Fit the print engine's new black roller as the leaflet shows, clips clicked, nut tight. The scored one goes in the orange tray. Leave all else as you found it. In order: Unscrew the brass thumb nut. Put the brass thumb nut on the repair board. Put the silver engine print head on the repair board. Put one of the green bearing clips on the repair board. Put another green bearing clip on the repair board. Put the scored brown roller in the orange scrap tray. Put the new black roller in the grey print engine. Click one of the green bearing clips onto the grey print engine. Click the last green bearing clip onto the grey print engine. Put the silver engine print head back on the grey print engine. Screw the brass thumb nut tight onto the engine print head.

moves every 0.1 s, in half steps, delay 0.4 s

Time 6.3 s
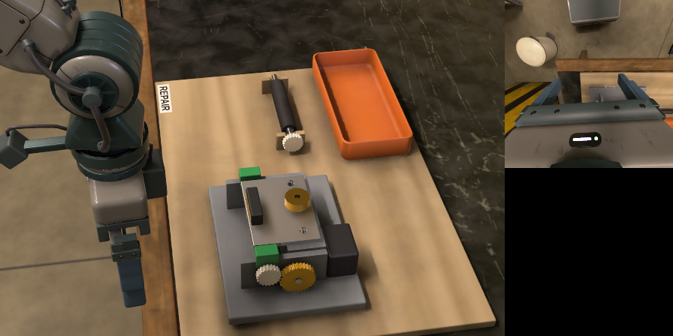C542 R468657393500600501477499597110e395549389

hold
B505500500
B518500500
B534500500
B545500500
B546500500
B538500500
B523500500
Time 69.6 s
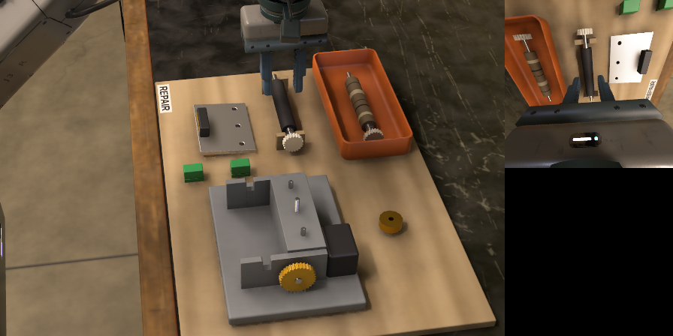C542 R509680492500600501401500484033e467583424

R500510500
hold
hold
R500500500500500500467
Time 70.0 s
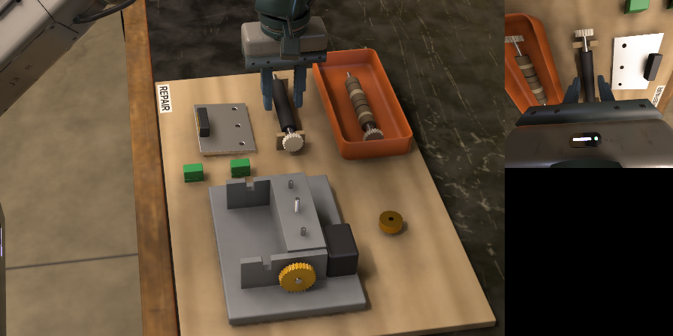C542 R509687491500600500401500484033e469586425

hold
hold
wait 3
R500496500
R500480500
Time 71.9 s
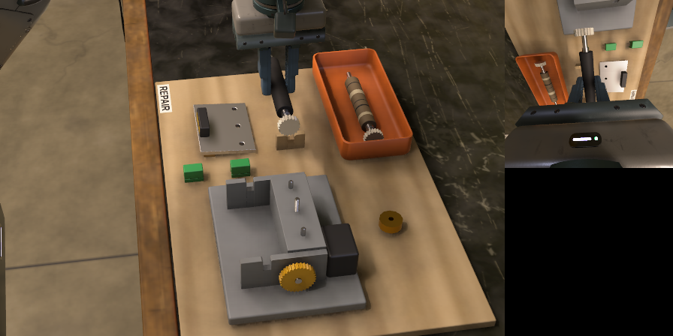C542 R506667473500600500401500484021e459570409

R486502390
R486518399
R489532414
R495540448
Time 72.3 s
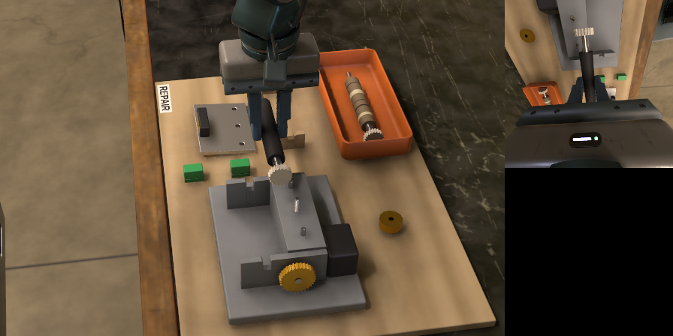C542 R503667449500600500401500484021e450562396

R497538479
R499524497
R500508500
hold
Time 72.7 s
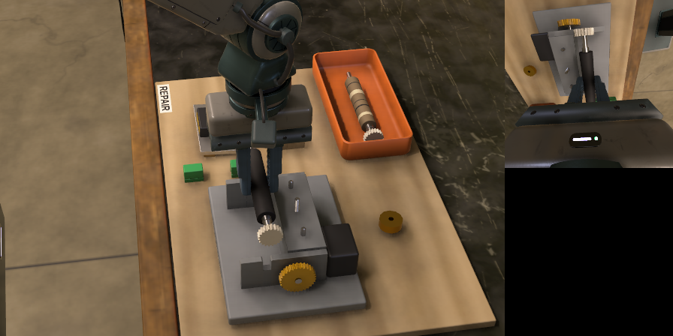C542 R500671428500600500401500484021e443558388

hold
R500508500
R500518500
R500522500
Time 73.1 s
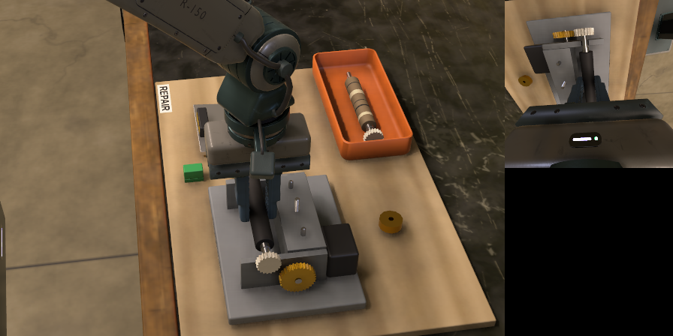C542 R500676426500600500401500484021e445559388

R500520500
R500516500
R500512500
R500506500
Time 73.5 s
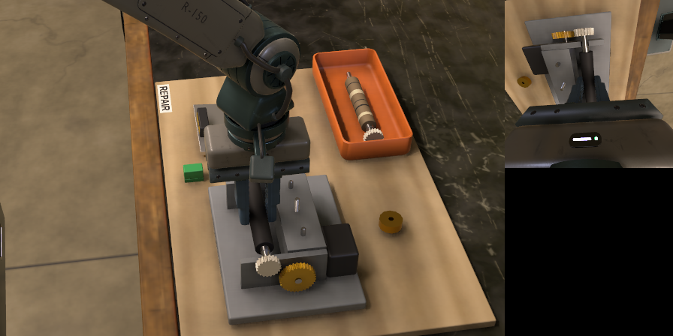C542 R500678426500600500401500484021e447560388

hold
hold
R500500500
hold
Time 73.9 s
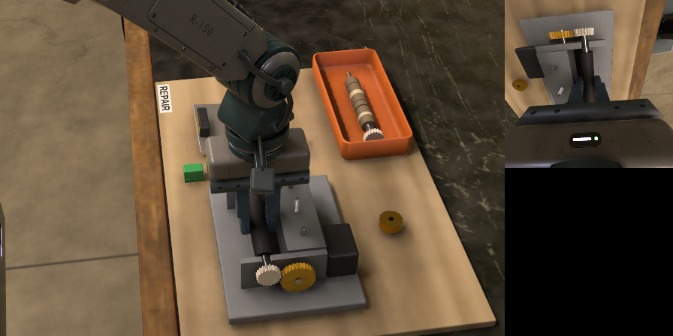C542 R500681426500600500401500484021e449561388

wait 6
R500500500500500500510
R500500500500500500506
R500496500
R500482500
R499466506500500500510
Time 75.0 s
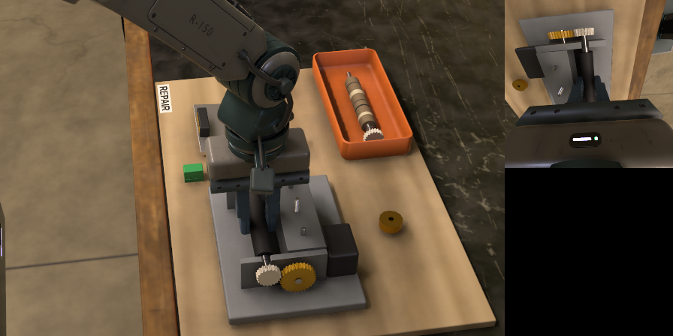C542 R500681426500600500401500484026e449561388

R496448527
R496438556
R491454585
R484484599
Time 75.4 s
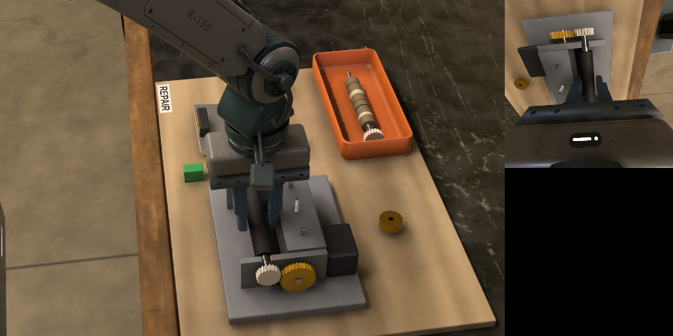C542 R500679426500600500401500484031e448561388

R482500607
R481510605
R485534589
R489554566
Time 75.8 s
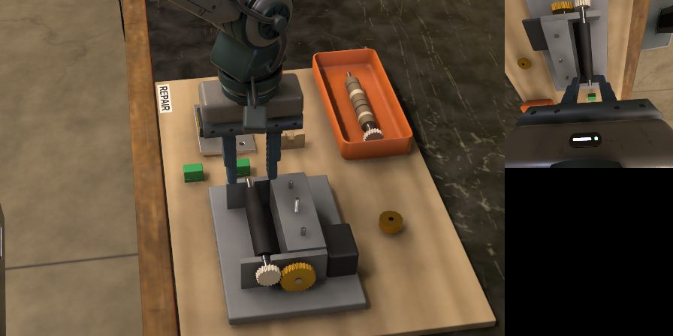C542 R498669438500600500401500484037e443558392

R495556538
R497542514
R499522502
hold
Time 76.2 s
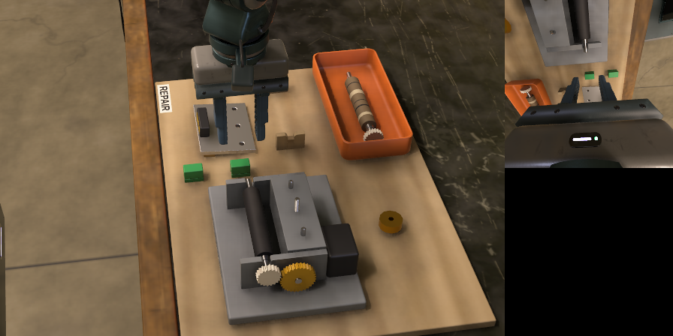C542 R494674458500600499401500484037e450562401

hold
R500502500
R500520500
R500536500
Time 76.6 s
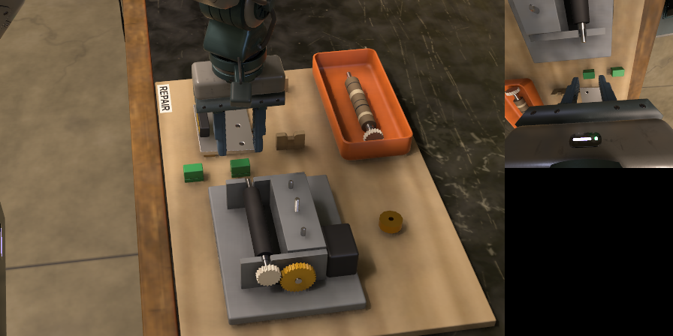C542 R494681461500600500401500484037e455567406

R500540500
R500532500
R498518499
hold
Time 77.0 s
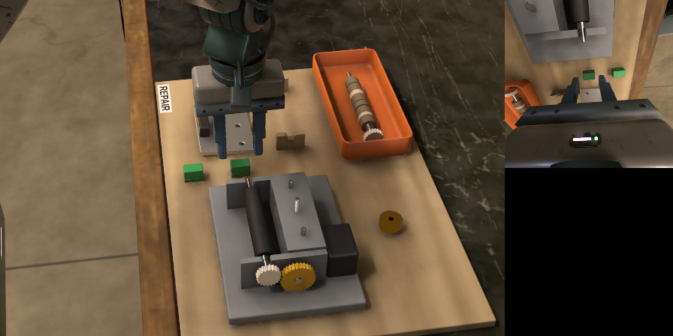C542 R494683462500600500401500484037e456567407

hold
R500500500500500500463
hold
hold
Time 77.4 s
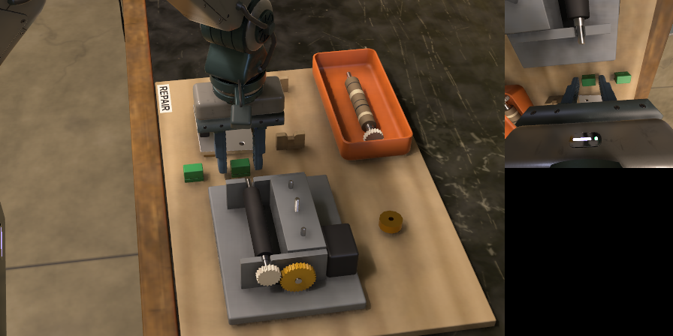C542 R494690462500600500401500484037e459570408

hold
R500496500
R500482500
R501462498
R500434496
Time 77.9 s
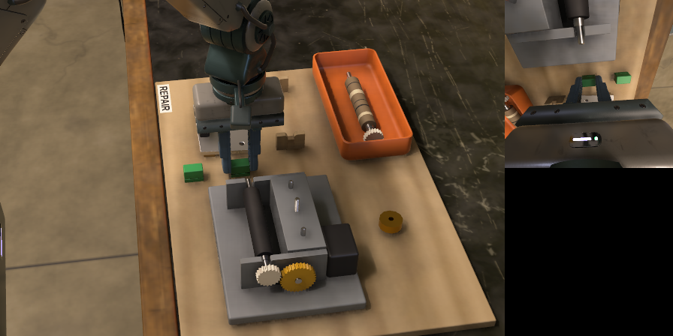C542 R494690462500600500401500484025e459570409

R501414489
R504416464
R510434436
R515462411
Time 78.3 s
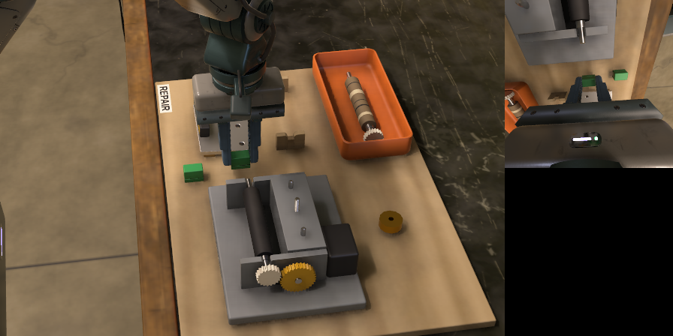C542 R494684461500600500401500484025e457568407

R517486399e472482448
R518498397
R519500395
R517500394
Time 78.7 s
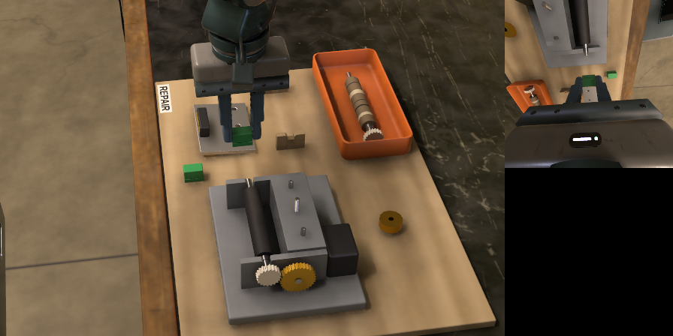C542 R495669452500600500401500484025e447561400

R516502396
R516506401
R515514411
R510524440
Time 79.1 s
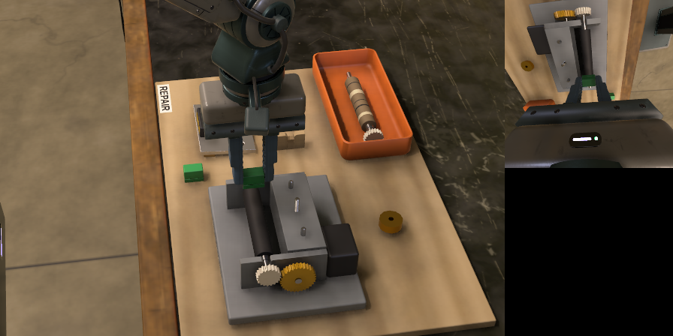C542 R499668431500600500401500484025e442557390

R504528473
R501520494
hold
hold
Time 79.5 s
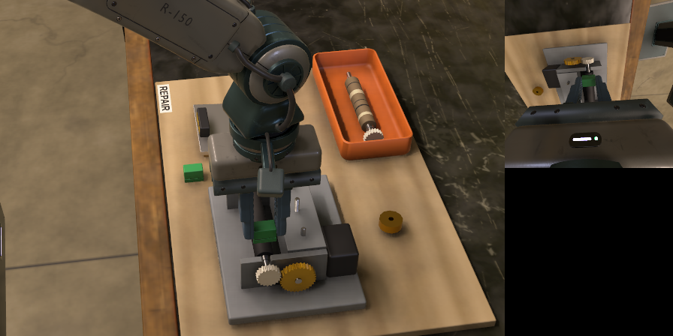C542 R502670411500600500401500484025e439557383

hold
R502506501
R502514501
R502520501
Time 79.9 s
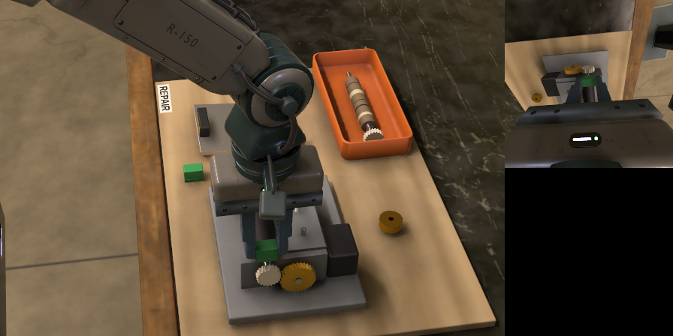C542 R502673409500600500401500484025e441558382

R502524501
R502534501
R502542501
hold
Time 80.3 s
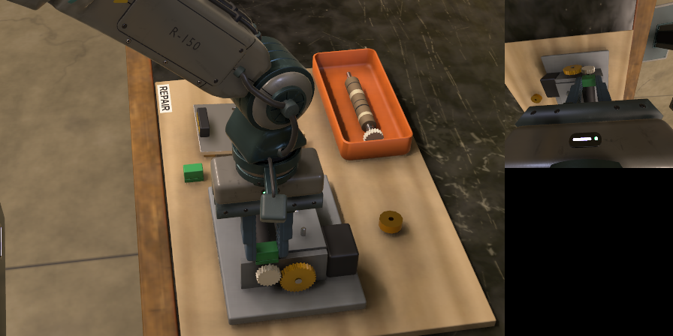C542 R503674409500600500401500484025e442558382

R501534503
R501522503
R501510503
R499502502
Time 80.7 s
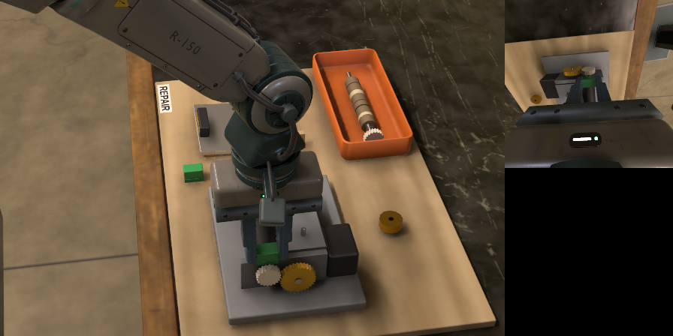C542 R503675409500600500401501484024e443559381

R501498503
hold
R500498500
hold
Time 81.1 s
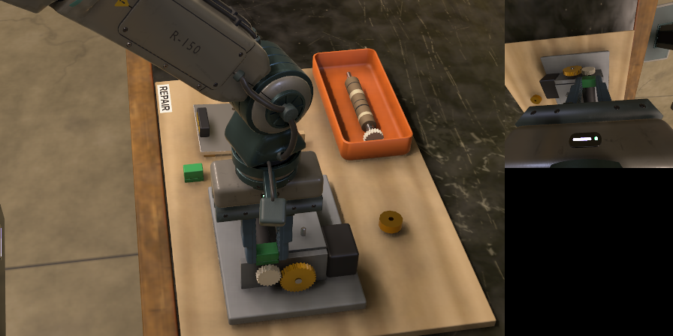C542 R503675409500600500401500484025e443559382

hold
R500492500
R500486500
R500488500
hold
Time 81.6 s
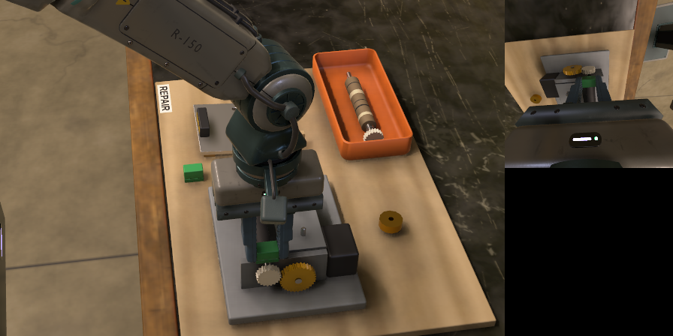C542 R503675410500600500401500484025e442559382

hold
R499506497
R500512496
R502516496
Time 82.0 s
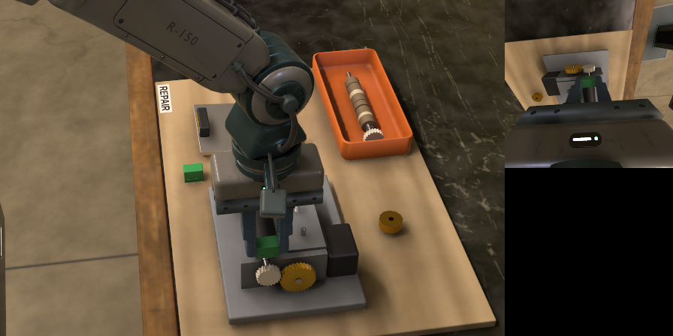C542 R503673410500600500401500484025e441558382

R501518498
R500518500
R500526500
R500534500
R500540500
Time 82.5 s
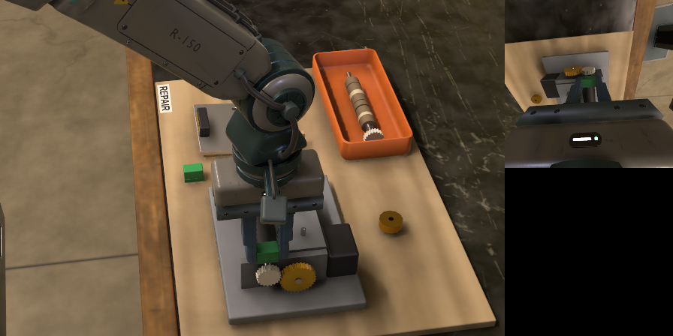C542 R503675409500600500401500484025e442558382

R500542500
R498540499
R498526499
R498510499
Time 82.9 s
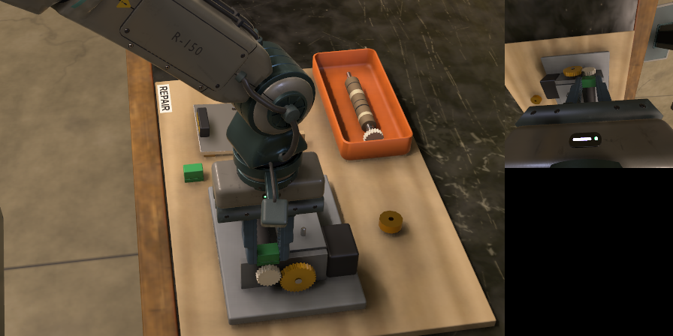C542 R503675409500600501401500484025e443559381

R498504499
R498498499
hold
R500498500
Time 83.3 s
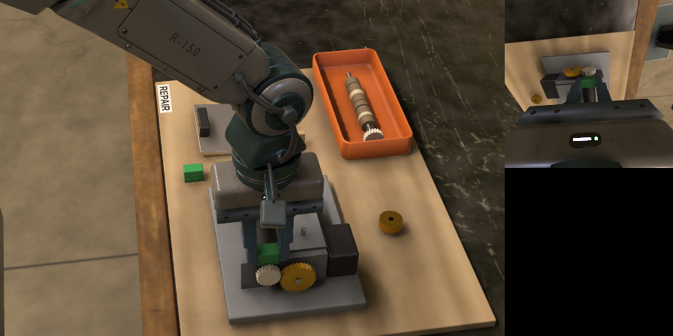C542 R503675409501600501401501484025e443559381

hold
hold
R500492500
R500486500
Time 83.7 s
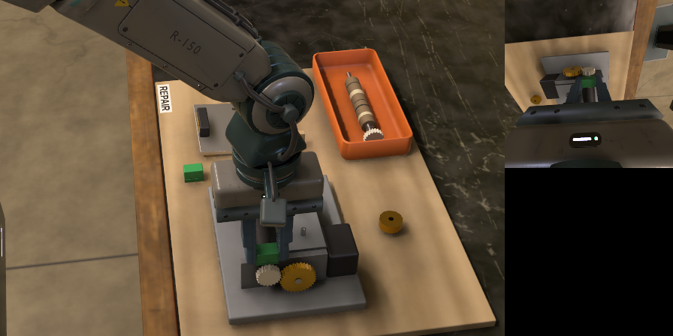C542 R503675409500600500401500484025e442559382

R500488500
hold
hold
R500504500
R500506500
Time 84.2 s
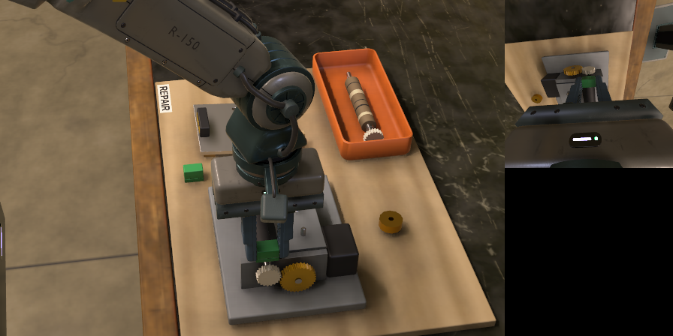C542 R503674409500600500401500484025e441558382

hold
hold
hold
R500502500
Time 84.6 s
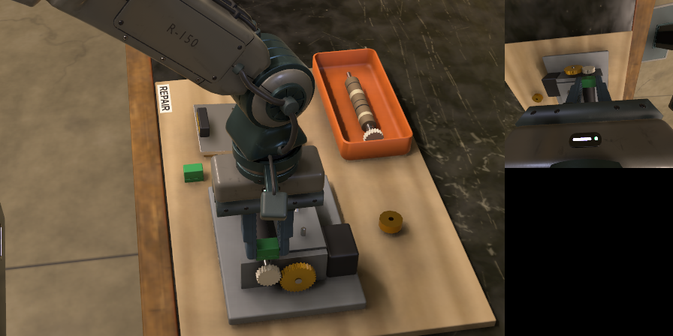C542 R503673409500600500401500484025e441558382

R500504500
R500506500
R500506500
R500506500
R500506500
R500506500
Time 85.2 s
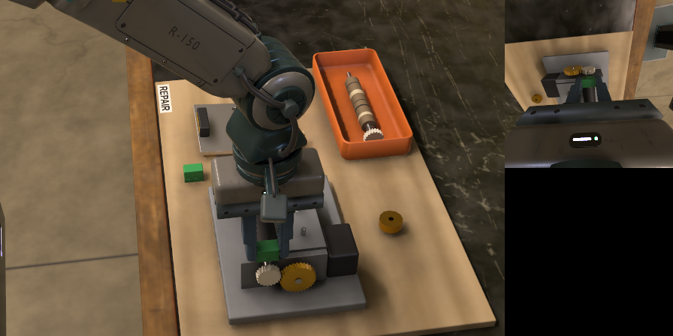C542 R503674409500600500401500484025e442558382

R500508500
hold
R500506500
hold
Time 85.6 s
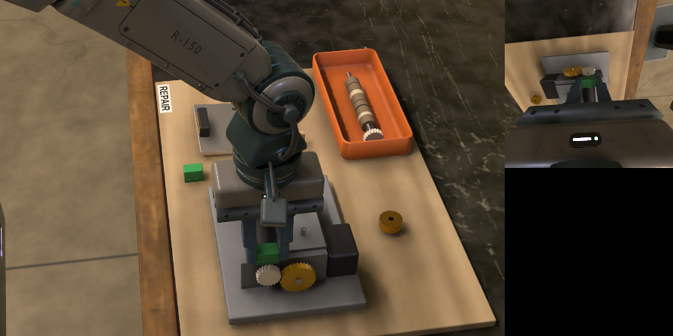C542 R503675409500600500401500484025e443559382

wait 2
R499506502
hold
R502504501
R503506499
R501506498
hold
R499504497
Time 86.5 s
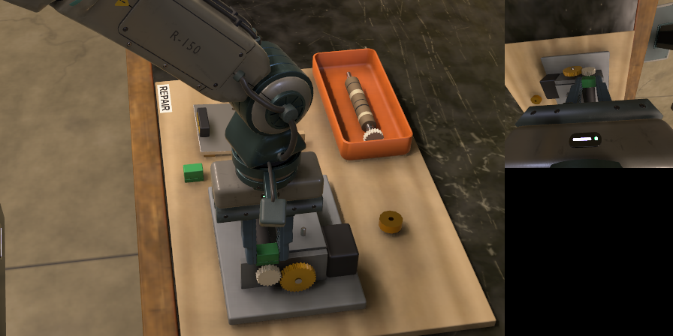C542 R503675409500600500401500484025e442558382

hold
R497506496
R496506498
R496506500
hold
R495506502
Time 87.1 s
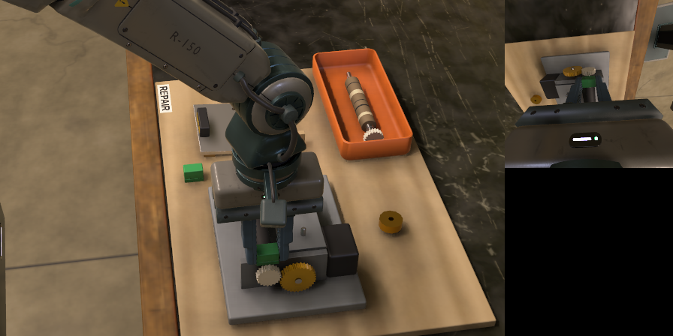C542 R503675409501600501401501484025e442558382

hold
R496506504
R497506505
R498506504
R500506504
R503506504
hold
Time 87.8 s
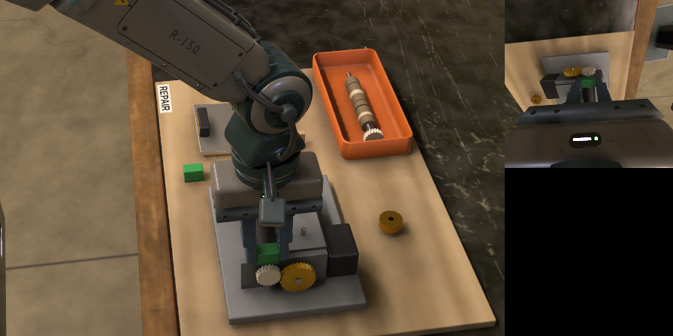C542 R503675409501600500401501484025e442558382

R505506503
R506506501
hold
R505504498
R506504496
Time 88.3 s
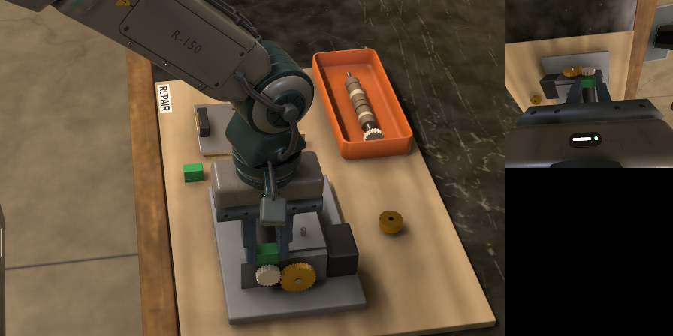C542 R503675409500600500401500485025e443559382

R504506496
R501506494
R497506492
R497504492
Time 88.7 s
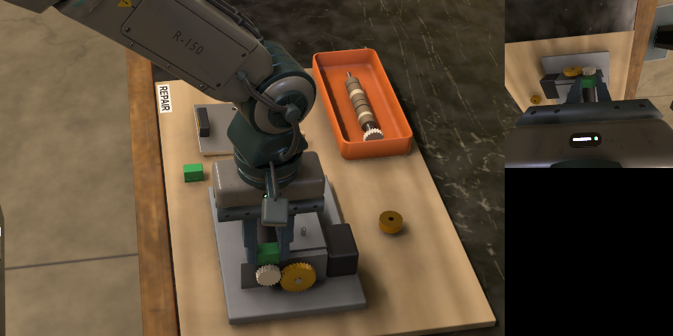C542 R503675409500600500401500484025e443559382

R496504491
R495506493
R493506496
R492506498
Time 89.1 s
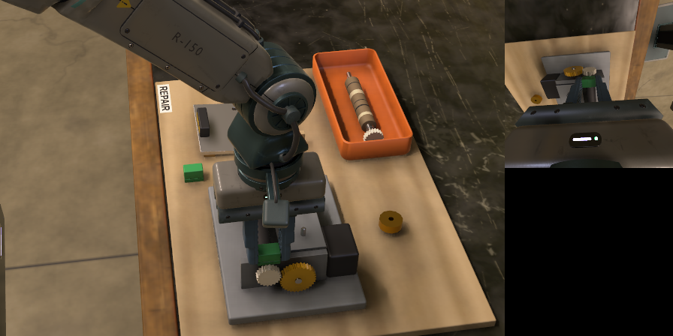C542 R503675409500600501401501484025e443559381

R489506499
R488506501
R489506504
R491506504
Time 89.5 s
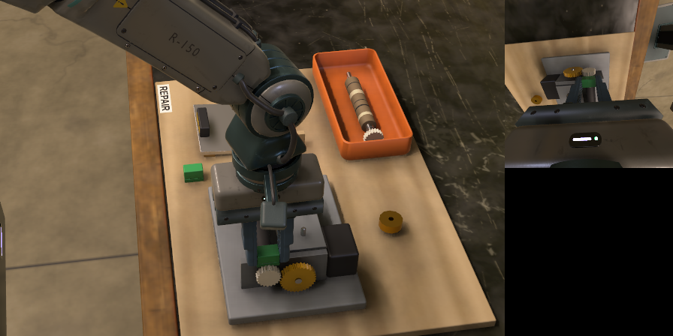C542 R503675409501600501401501484025e442558381

R489506508
R491508509
R493508510
R496506507
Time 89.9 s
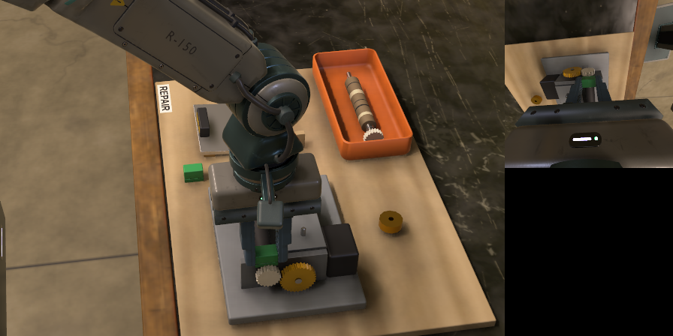C542 R502675408501600500401501485025e441558382

R499506506
R502506501
R503506499502498501500
R503506499
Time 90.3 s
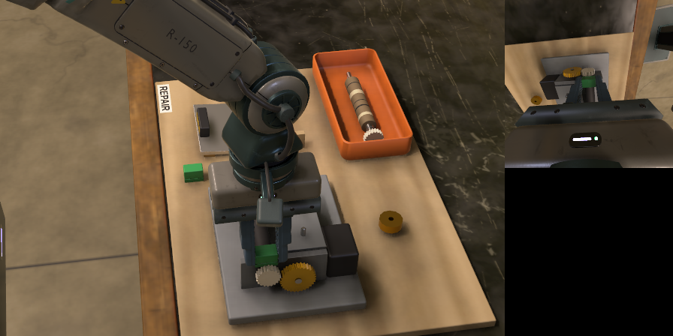C542 R502675409501600499401501485025e442558382

R502506496
hold
hold
R503506499
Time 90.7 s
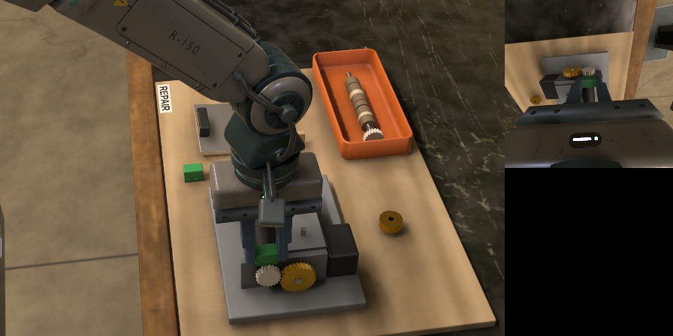C542 R502675409500600500401500484025e442558382

R504506500
hold
R506506501
R509504500
R510504503
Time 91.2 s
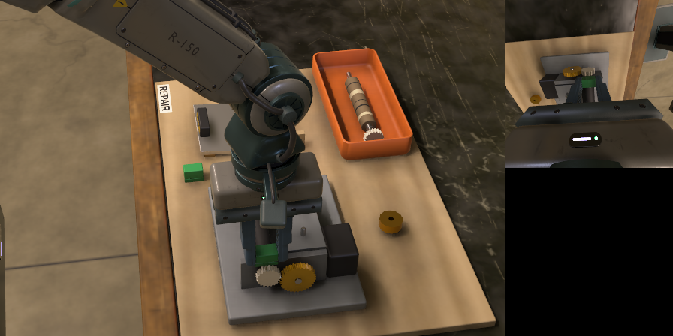C542 R502675409500600501401500483025e442558382

R508506502
hold
R507504499
R509504500
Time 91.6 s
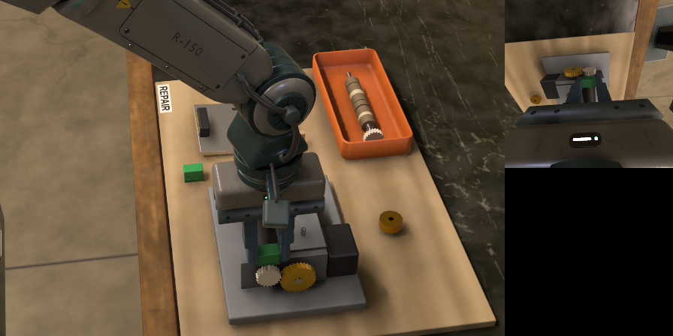C542 R503675409500600500401500483025e443559381

R509506500
R510506498
R511506496
R506506496500500500500
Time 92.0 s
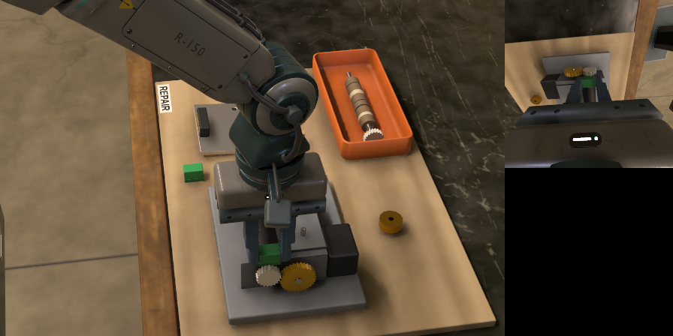C542 R503675409499600500401499483025e443559381

R502506496
R502506496500500500500
R499508497501500503500
R499510497
R498512499
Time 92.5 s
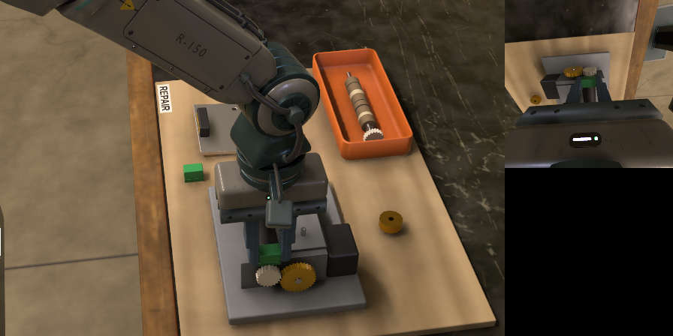C542 R503675409499600501401499483025e444559381

R498514499501500503500
R498516499
R498518499
R498520499500500500500
